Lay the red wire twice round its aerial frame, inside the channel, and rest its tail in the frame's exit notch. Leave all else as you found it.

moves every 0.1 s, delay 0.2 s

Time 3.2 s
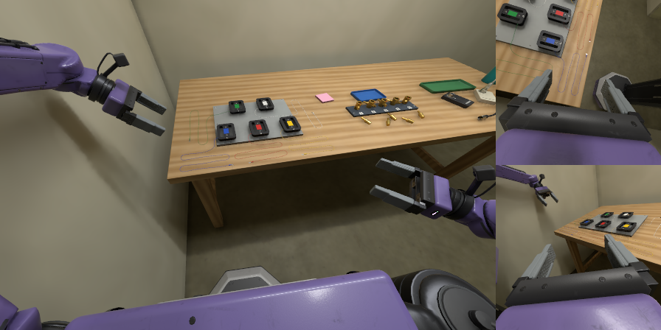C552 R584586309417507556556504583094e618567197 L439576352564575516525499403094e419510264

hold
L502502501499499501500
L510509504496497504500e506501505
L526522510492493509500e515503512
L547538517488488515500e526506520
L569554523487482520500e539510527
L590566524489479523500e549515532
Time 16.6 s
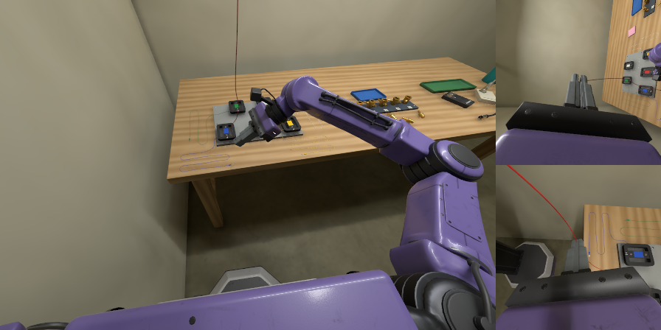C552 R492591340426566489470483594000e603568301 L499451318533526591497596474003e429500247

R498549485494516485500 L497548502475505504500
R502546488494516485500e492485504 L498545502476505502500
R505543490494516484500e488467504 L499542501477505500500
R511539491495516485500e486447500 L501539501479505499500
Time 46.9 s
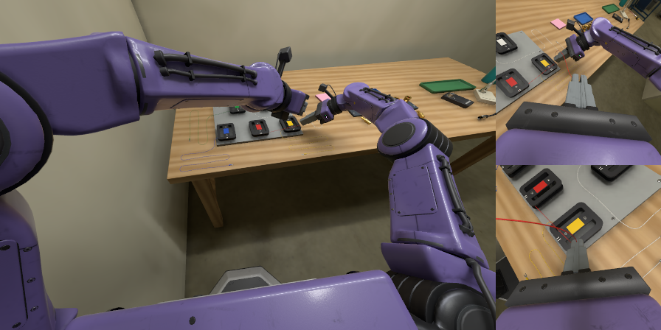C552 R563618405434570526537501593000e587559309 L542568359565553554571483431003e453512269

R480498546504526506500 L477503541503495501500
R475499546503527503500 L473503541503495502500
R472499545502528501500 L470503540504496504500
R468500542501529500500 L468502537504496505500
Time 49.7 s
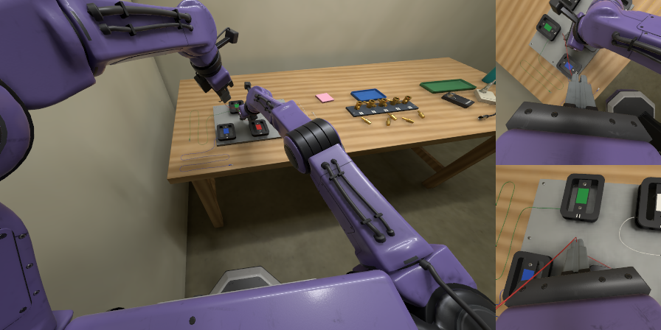C552 R495621416470578555587499549000e533558308 L485569370517589543560525424003e449510268

R501501479491496496500 L502500485497503503500
R503500481 L504498487497503503500
R505497483497498499500 L505496488497503503500
R507495486 L507494489497503503500
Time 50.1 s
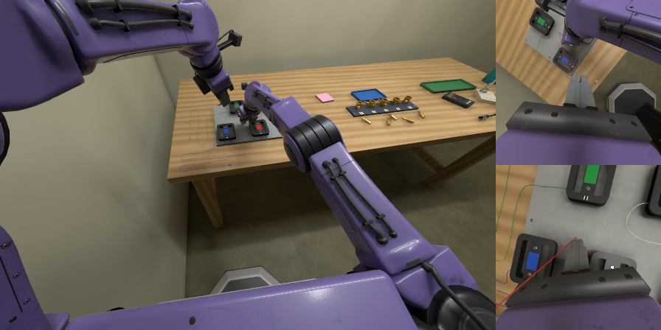C552 R496621410473586543584499554000e533555307 L485569365515591539556525421003e450508265

R508492488 L507492491497503503500
hold
R503495495499500500500
hold
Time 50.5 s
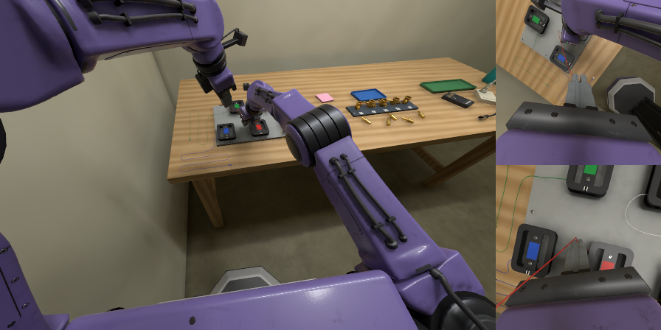C552 R498620406473587542584500555000e532548305 L487567362513592536553524419003e451508264

R499499498
L500499499
L500499499
R499500498500500500512
hold
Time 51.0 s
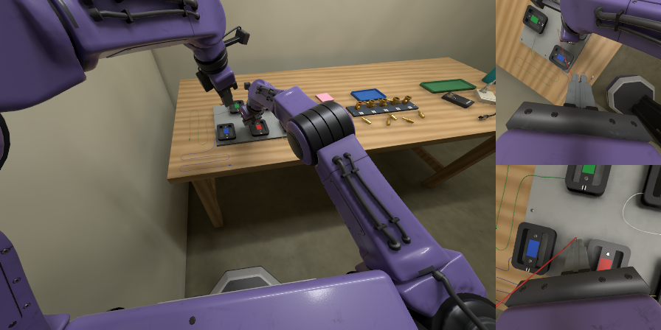C552 R499619405473587542584500555000e532546304 L487566362512593535552524418003e451508264

hold
hold
R500498500499500500504
R499485499
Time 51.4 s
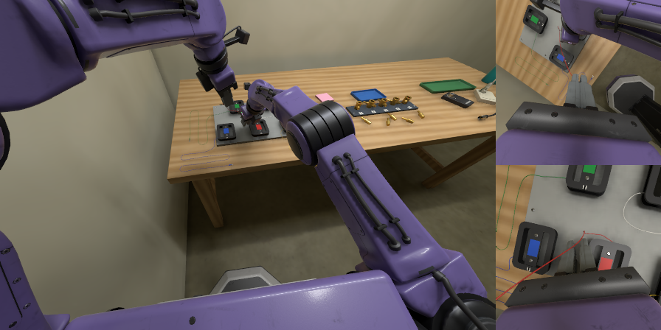C552 R499619405473587542584500555012e532546304 L487566362512593535552524418003e451508264

R499471498500499500500 L501500499
R499462496502493500500 L501500498
R500461494504486500500 L501500497500500499500
R501466492506480500500 L502500497
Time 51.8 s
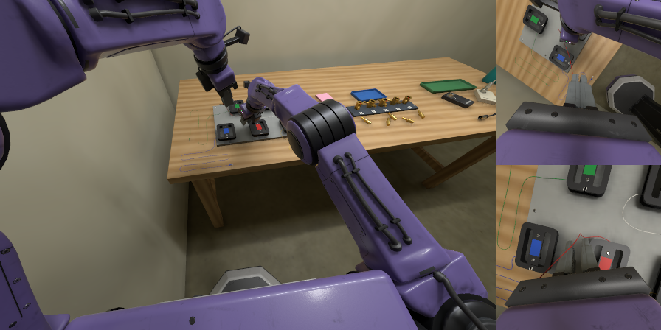C552 R499616405473587541584500555016e532545304 L487566362512593535552524418003e451508264

R502469491507476501500 L502500498499501499500
R502472489507474501500 L502500498
R503474488507474501500 L502500497
R503475487507473500500 L502500496499501500500
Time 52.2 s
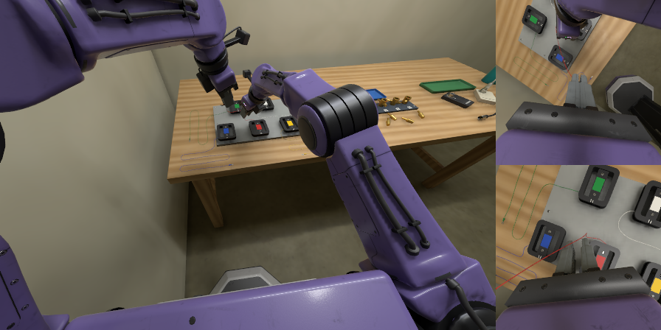C552 R499605403467585541574497567016e536537302 L488566361513593535552524418003e451507263

R504476486508473500500 L503500496
R505476485508473500500 L503500496498501499500
R505478485508474500500 L503500496
R506478484507474501500 L503500495
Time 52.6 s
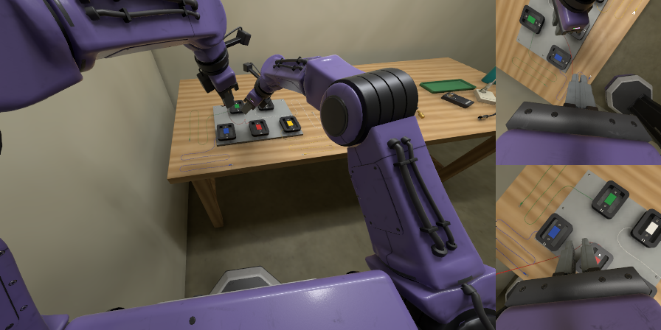C552 R500598399456582536553491585016e543531301 L488567360514593534551523417003e451507263

R505479484507474501500 L503500495498500499500
R506480483507473501500 L504500494
R506482483507473500500 L504500494498501499500
R506484483507473500500 L504501494498501499500
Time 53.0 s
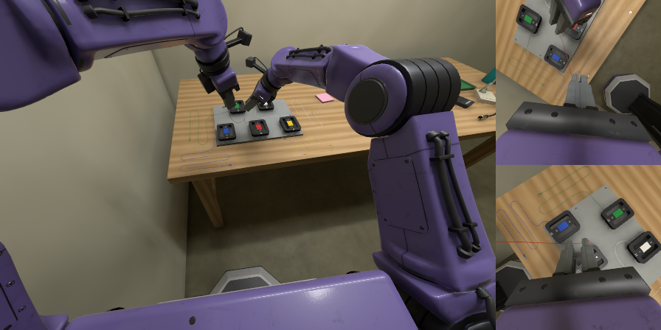C552 R501591395446579530528484595016e551527300 L489567359515593532551521417003e451507263

R506485483507473500500 L504501494498501499500
R505488483508474500500 L504501493498501499500
R505489483508474501500 L505501493498501499500
R505491483508474501500 L505501492497502499500
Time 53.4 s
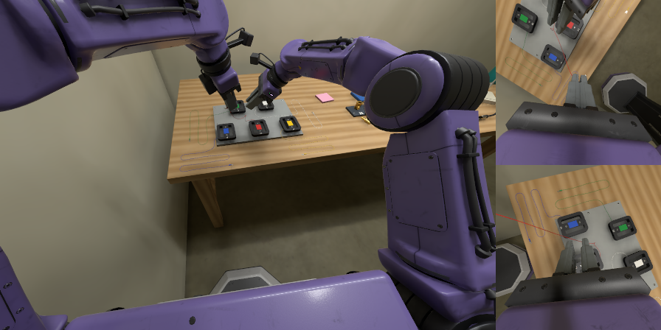C552 R503586390440577520501476597016e557525300 L491567357516594530551519416003e450507263

R504493484507473500500 L506500492497502499500
R504495485507473500500 L506500492497502499500
R503498486507473500500 L506501492497502499500
R502500486507474500500 L506501491497503499500
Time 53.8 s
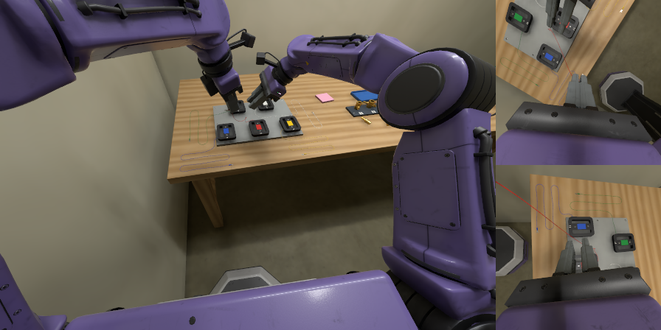C552 R504583385435576509475468591016e562526300 L492567355517595528550516415003e450507262

R501503487507474500500 L506501491497503498500
R500505488507474500500 L506501490497503498500
R499508489507474501500 L506501490497503498500e494499500
R498509491507475501500 L506501491e494499500
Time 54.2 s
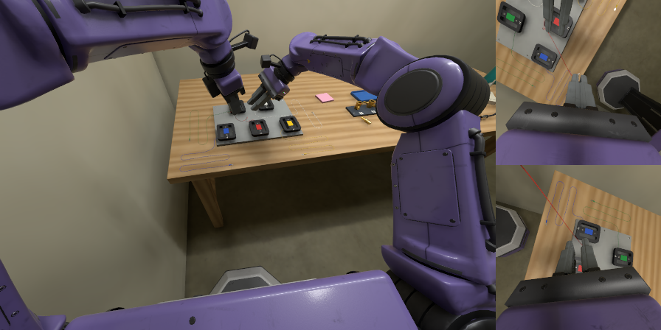C552 R505582380435576497452462579016e564529302 L494567352519595524548513413003e450506262

R497510493506478501500 L506500492498502499500e495500501
R498509495505483500500 L505500493498502499500e497500500
R498507496503488500500
hold
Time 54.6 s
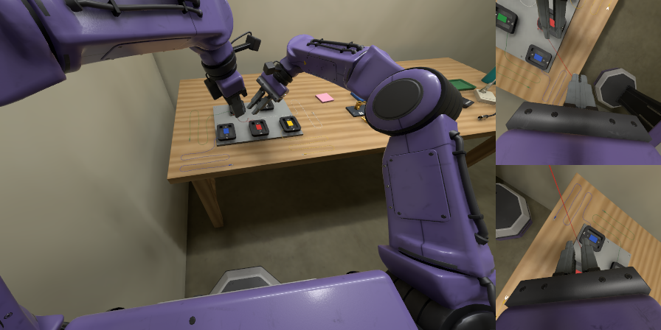C552 R505585378437576485433456560016e563534305 L496568349521595522546510412003e448506262

R499502499501497500500
hold
hold
hold
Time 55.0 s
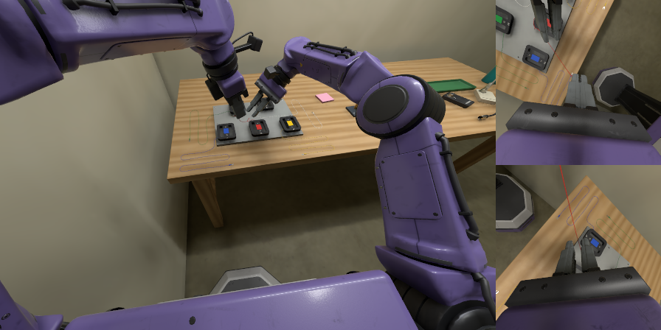C552 R504587377438577481428455552016e562537307 L497567348522595520544508411003e448506262

L500500499
L500499498
L500497496
L499495495
L499494494
L499494494
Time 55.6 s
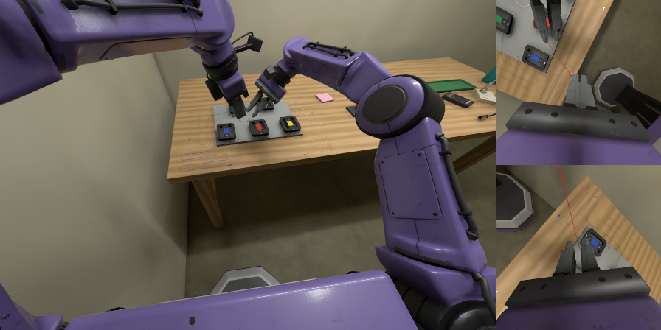C552 R504587377438577481428454552016e562537307 L497567348522595520544508411003e448506262

L499494493
L499494493
L499494493
L499494494
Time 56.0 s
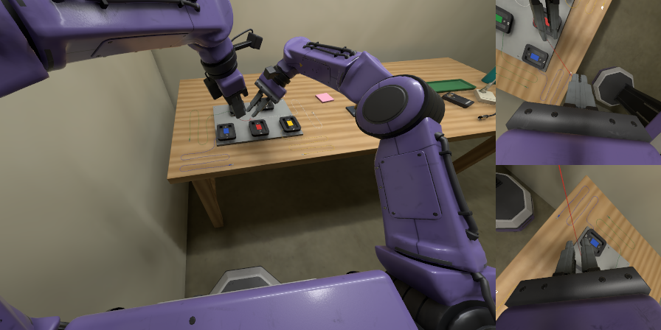C552 R504587377438577481428454552016e562537307 L496566346522595520544509411003e447505260

L499494494
L499494494
L500495494
L500495494
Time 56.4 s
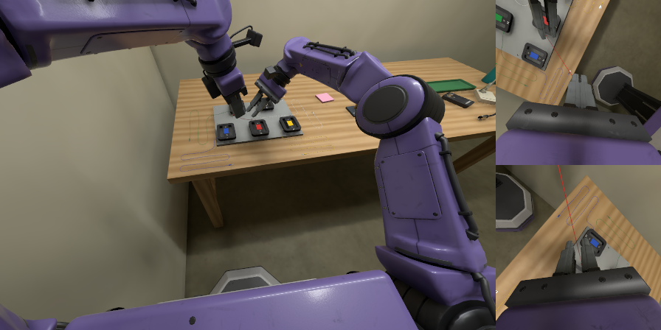C552 R504587377438577481428454552016e562537307 L496564344522595520544508411003e447504258

L500495494
hold
hold
hold
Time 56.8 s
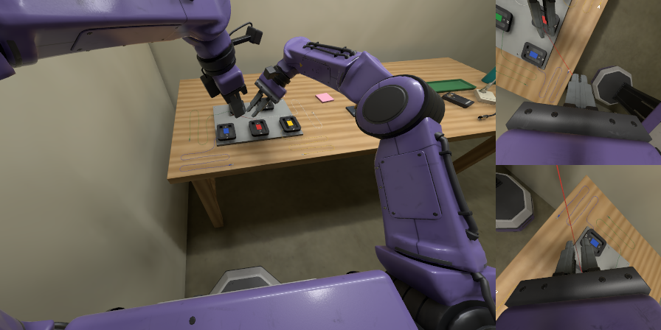C552 R504587377438577481428454552016e562537307 L496562343522595520544508411003e446503257

hold
R505505507502504502500
R510511515503508505500
R514518523505513508500
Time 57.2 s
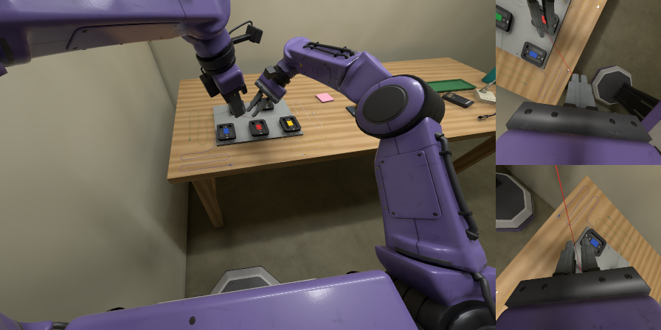C552 R504587377438577481428454552016e562537307 L496562342522595520544508411003e446503256

R515523528505516510500 L500500500
R513525530506517511500
R510527530506517511500
R505529528506514509500
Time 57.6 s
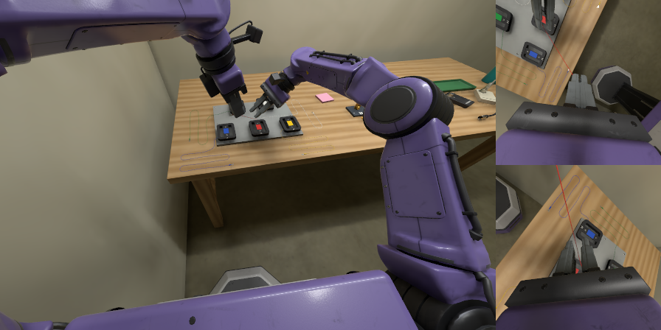C552 R508592383431572493438447558016e566538307 L496562342522595520544508411003e446503256

R501531525504510506500
R495529520
R491525514
R491517508
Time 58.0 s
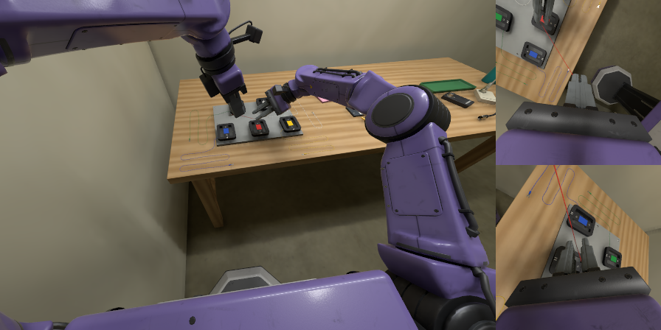C552 R510600392425566506452439563016e570542309 L496562342522595520544508411003e446503256

R494510503501501500500
R497504501
hold
hold
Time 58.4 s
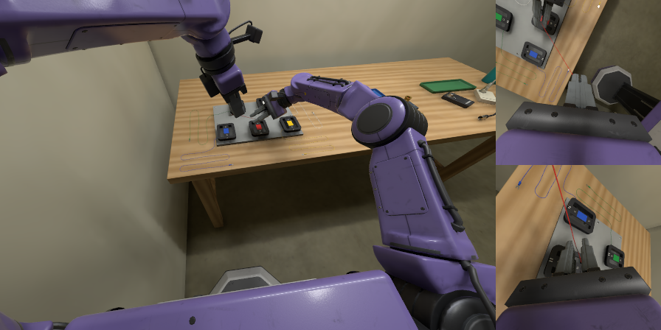C552 R507606394424565508453438563016e567548311 L496562342522595520544508411003e446503256

R500500500500500500484
hold
hold
hold
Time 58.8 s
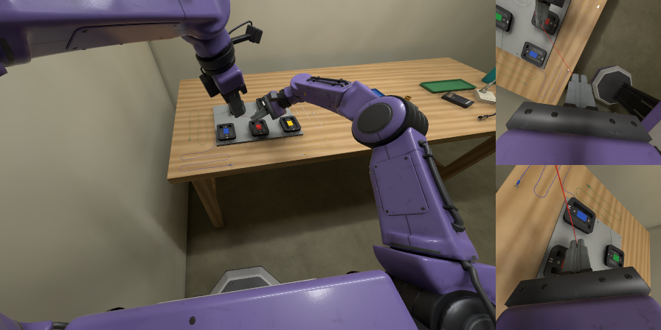C552 R507606394424565508453438563000e567548311 L496562342522595520544508411003e446503256

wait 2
R495499503497505501500 L495501506500500501500
R489498506495510502500 L490503512501499503500
R482497510492516504500 L485506520501499505500
R479498513490520505500 L483507524502498506500
R478499515489523505500 L484506523502498505500
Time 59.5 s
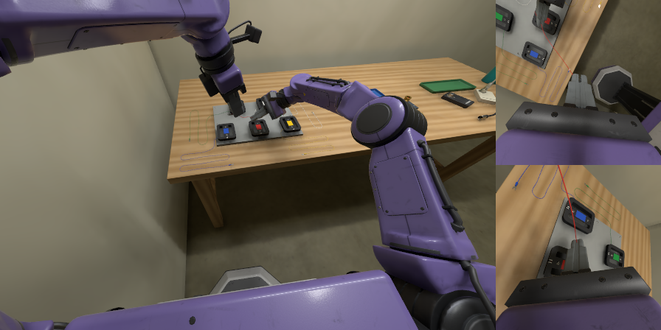C552 R507606395424565509455438564000e567548311 L495562343522596520544509411003e446503257

R479500517488524506500 L486505521502498505500
R480500518488524506500 L488504518502498503500
R481502519488524506500 L490505517503498502500
R483503520488524506500 L492506517504497500500
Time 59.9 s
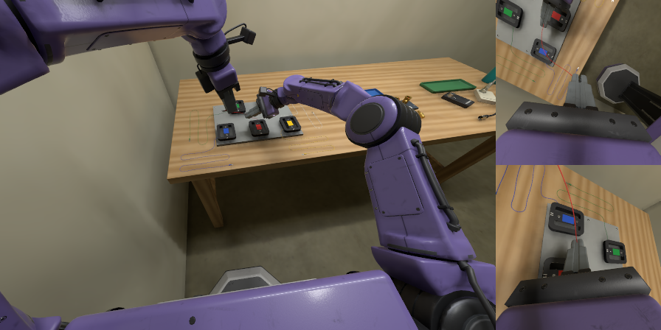C552 R500605399424562519475445580000e563547311 L490564350516596522546513412003e448506261

R485504520488524506500 L494507517504496499500
R487505519488524506500 L496508517504496498500
R488507519488524505500 L498508517504495498500
R490507519489524505500 L498510518505495498500
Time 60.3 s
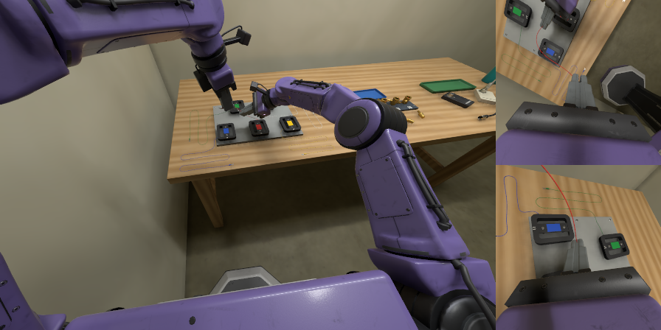C552 R495606405426561530499455589000e558549311 L488566355514596525548516414003e449507263

R491508519489524505500 L498510518505495498500
R492509518489524506500 L498511518504495498500
R493510516488523506500 L498510517504496498500
R494510515488523506500 L497511517503496498500
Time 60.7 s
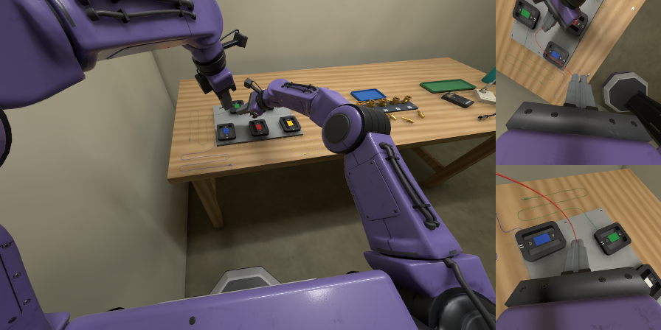C552 R492608411432561540524467591000e553551312 L487569361514594530552518417003e450509266

R496511514488524506500 L497511516502497498500
R496512512489524505500 L498511515501497498500
R496512511489524505500 L498511514501497498500
R497512510489524505500 L499511512
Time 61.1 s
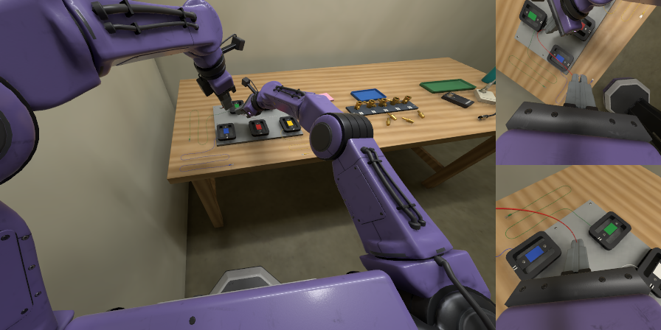C552 R490612416438563548547481586000e547555312 L486572366515593534556520420003e450510268

R497513507489523506500 L499512510501498498500
R497515504491519505500 L499514507501498498500
R497518501493514504500 L499515505501497498500e495503505
R497515500 L498513502501498498500e495502503
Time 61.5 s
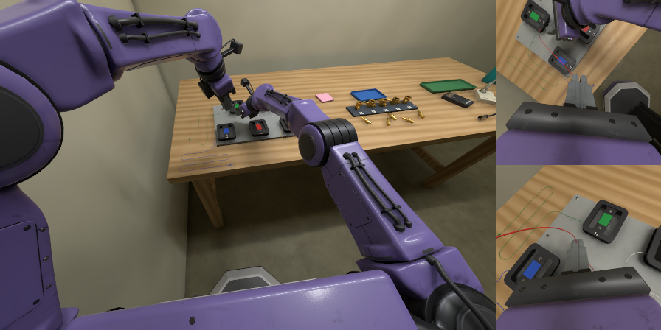C552 R489615419448566554568494573000e541559311 L486575370516593534559519421003e451513272

R497510499498504501500 Le496501502
L499503500
hold
R499500500
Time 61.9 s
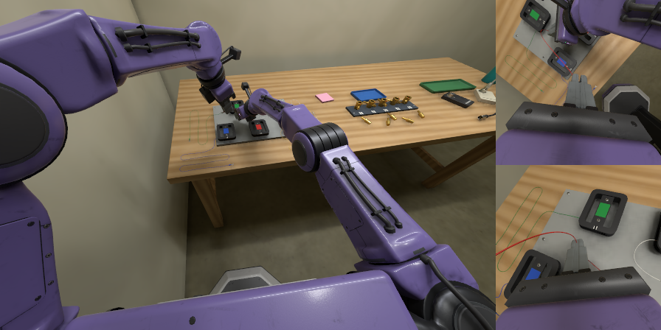C552 R488620419452567556576500565000e539562310 L485579371517592536561519423003e449514273

hold
hold
hold
hold
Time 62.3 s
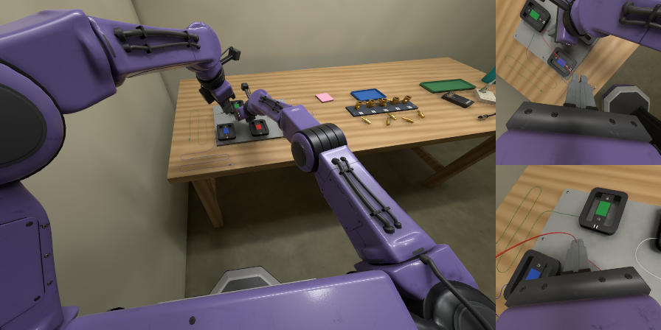C552 R488620419452568556577500564000e538562310 L485579371517592536561519423003e449514273

hold
R499499500 L499500501
hold
hold
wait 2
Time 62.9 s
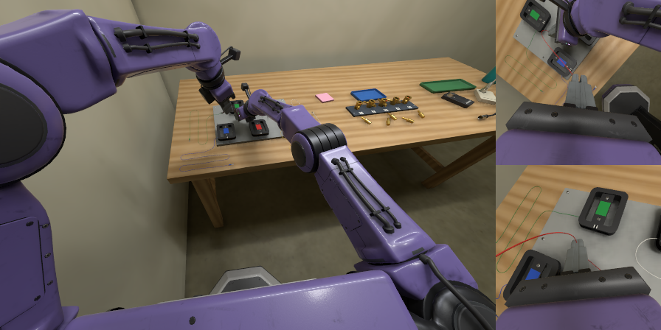C552 R488620419452568556577500564000e538562310 L485579371517592536561519423003e449514273

R498500489496497496500 L499501489497503504500
R498501478492494492500 L498502479495506507500
R499501469488491488500 L499502470493509510500
R501501465486488486500 L500501468492510510500
R505501466487484486500 L504501468494509509500
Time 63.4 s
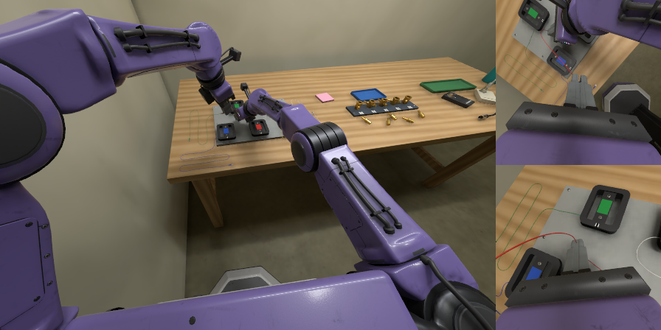C552 R488620417453570554576500565000e538560310 L485580369516593534559519421003e450513272

R508501469489480488500 L508502469495508507500
R511502472493478492500 L513502469497508506500
R513501474496477495500 L518503469498507504500
R515500476498477498500 L522503469497506501500
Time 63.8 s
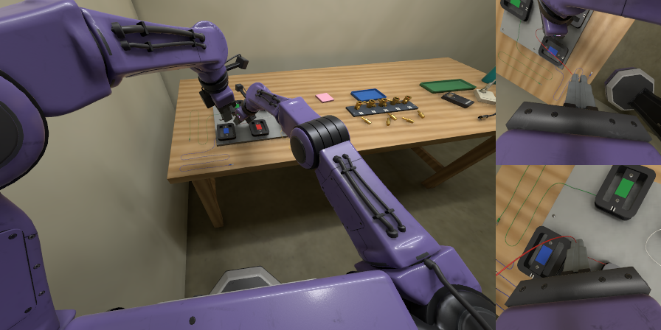C552 R489621407457582538566499575000e537556309 L486580360509596527549519415003e451510268

R516500478499476499500 L525504470497504498500
R518499482499477500500 L524504474496502495500
R518499485500478500500 L522503478496501495500
R514499489500484500500 L515502485497501496500
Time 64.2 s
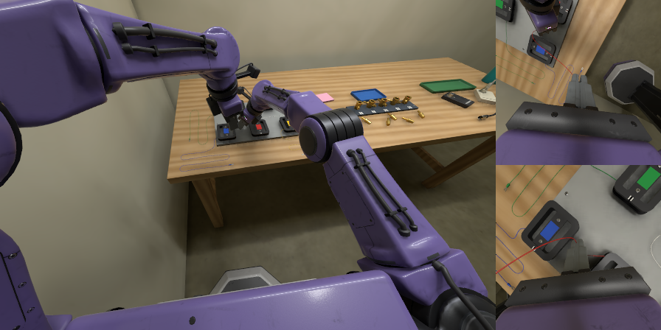C552 R493621400454585525546500589000e541551309 L492581351509597524543518411003e454508263

hold
hold
L501500499
hold
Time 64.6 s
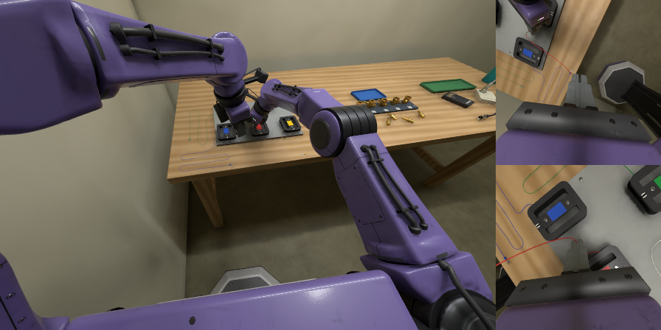C552 R497621396450585516529499596000e546550310 L497582345513597521542513410003e454507261

hold
hold
hold
R500500498
R499499496
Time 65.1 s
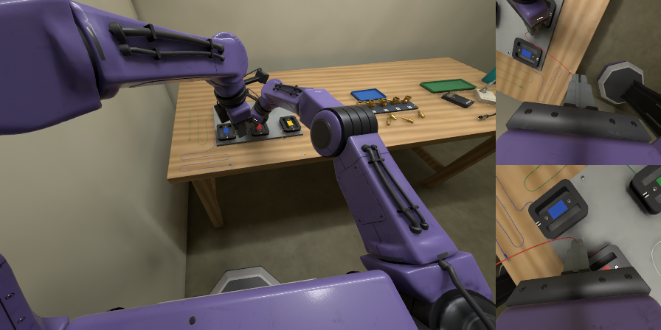C552 R498621396450585515528499596000e546550310 L497582345513597520542513410003e454507261

R499499494e497492498
R498499492e496490497
R498499491
R499499500
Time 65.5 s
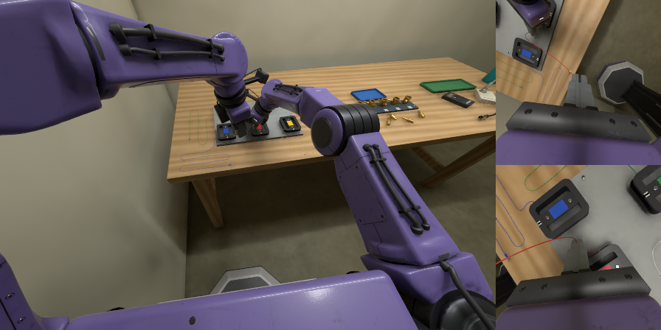C552 R498621395450585515528499596000e546549310 L497582345513597520542513410003e454507261

hold
hold
hold
hold
